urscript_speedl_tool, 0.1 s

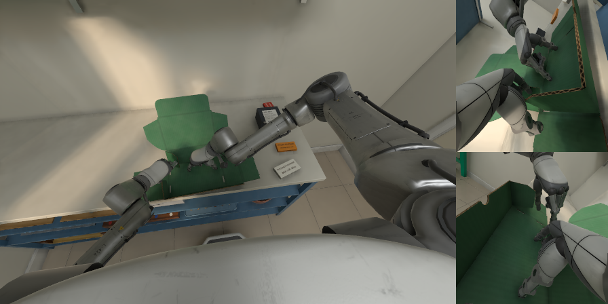R -120 664 347, -1 100 0, -100 -1 -2, 75, tips 9 -12 132, 16 111 134, 6 47 80, -11 44 71. L -266 630 326, -15 84 52, -69 29 -66, 46, tips 12 -8 133, 17 -94 135, 6 -47 80, -11 -44 72. Base. Head -8 56. Camera 1478, 0 83 56, 100 0 0

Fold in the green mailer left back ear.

speedl(in_tool([0.000, 0.000, 0.000, 0.00, 0.00, 0.00]), a=5) # right
rq_move(108) # right
set_thumb([0.000, 0.000, 0.000]) # right
set_index([0.000, 0.000, 0.000]) # right
set_middle([0.000, 0.000, 0.000]) # right
set_ring([0.000, 0.000, 0.000]) # right
speedl(in_tool([-0.020, -0.079, 0.087, -0.03, -0.10, -0.10]), a=5) # left
rq_move(141) # left
set_thumb([0.000, 0.000, 0.000]) # left
set_index([0.000, 0.000, 0.000]) # left
set_middle([0.000, 0.000, 0.000]) # left
set_ring([0.000, 0.000, 0.000]) # left
set_base([0.000, 0.000, 0.00])
set_head([0.00, 0.00])
